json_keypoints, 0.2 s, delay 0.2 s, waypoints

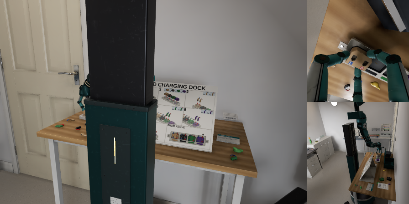R 271 410 47, 0 0 -100, 3 -100 0, 46, tips 0 -31 152, 29 17 152, -27 15 152. Base. Camera -760 -312 446, 92 28 -27, 30 -95 3
{"arm": {"points": [271.1, 410.4, 166.7, 269.9, 443.3, 46.7, 272.1, 377.0, 46.8], "thumb": [0.0, -30.8, 151.7], "index": [28.6, 16.5, 151.9], "middle": [-26.5, 15.3, 152.0]}, "base": [0.0, 0.0, 0.000]}

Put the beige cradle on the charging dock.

{"arm": {"points": [271.5, 410.1, 158.0, 270.6, 436.1, 38.0, 272.3, 384.1, 38.0], "thumb": [0.0, -18.8, 147.7], "index": [12.1, 7.4, 145.8], "middle": [-9.6, 7.3, 145.9]}, "base": [-0.1, 0.0, 0.000]}
